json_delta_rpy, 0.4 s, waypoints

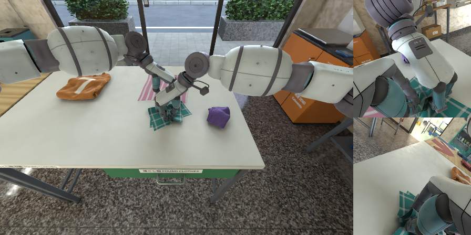R 657 36 823, 1 0 -100, -14 99 0, 0, tips 21 46 154, 29 65 155, 6 65 155. L 722 52 857, -30 -1 -95, 0 100 -1, 0, tips 19 -47 152, 31 -61 154, 6 -54 151. Base. Head 0 48. Camera 246 0 1271, 67 0 -74, 0 -100 0

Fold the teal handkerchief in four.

{"right": {"position": {"x": -5.4, "y": 1.3, "z": 22.2}, "rotation": {"roll": 0.0, "pitch": -0.1, "yaw": -0.8}, "thumb": {"thumb_x": 4.2, "thumb_y": 36.4, "thumb_z": -15.7}, "index": {"index_x": -0.1, "index_y": -22.7, "index_z": -10.8}, "middle": {"middle_x": 0.9, "middle_y": -12.2, "middle_z": -5.8}}, "left": {"position": {"x": -2.0, "y": -1.5, "z": 6.9}, "rotation": {"roll": 0.0, "pitch": -1.8, "yaw": 1.1}, "thumb": {"thumb_x": 5.7, "thumb_y": -29.5, "thumb_z": -12.7}, "index": {"index_x": -2.6, "index_y": 21.8, "index_z": -10.5}, "middle": {"middle_x": 0.3, "middle_y": 4.1, "middle_z": -2.0}}, "base": {"forward": 0.1, "left": 0.1, "turn_left": 0.0}}
